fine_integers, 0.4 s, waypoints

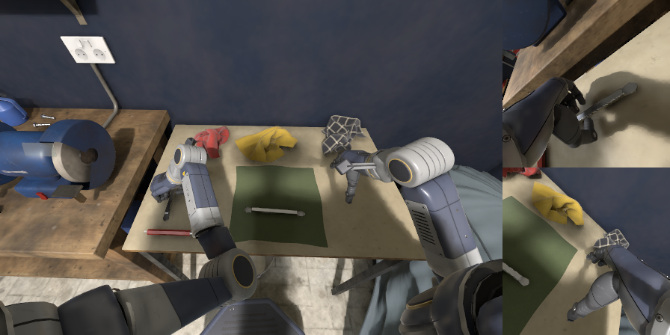R 428 -276 945, 0 0 -100, 100 0 0, 96, tips 15 -12 123, 21 106 124, 4 106 125, -13 107 122, -28 104 102. L 500 250 806, 0 1 -100, -6 -100 -1, 16, tips 17 -25 106, 17 -69 108, 6 -43 74, -10 -40 66, -21 -40 59. Base. Head -3 50. Camera 110 -5 1401, 64 -3 -77, -5 -100 0
42766,-27638,94492,-22187,-22192,2,9600,1495,-1202,12307,2111,10563,12425,395,10631,12533,-1254,10666,12163,-2815,10435,10224,49951,24962,80631,-31346,986,39,1591,1694,-2508,10650,1698,-6861,10813,633,-4337,7391,-997,-4043,6589,-2116,-3956,5928,0,0,0,-542,8716

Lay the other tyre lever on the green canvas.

42754,-27648,94470,-22191,-22189,3,9600,1492,-1200,12307,2112,10562,12425,393,10631,12533,-1256,10666,12164,-2816,10434,10224,49933,24991,79453,-31344,985,42,1589,1685,-2477,10641,1710,-6834,10804,634,-4340,7403,-1004,-4036,6510,-2173,-3963,5891,-10,12,0,-548,8715
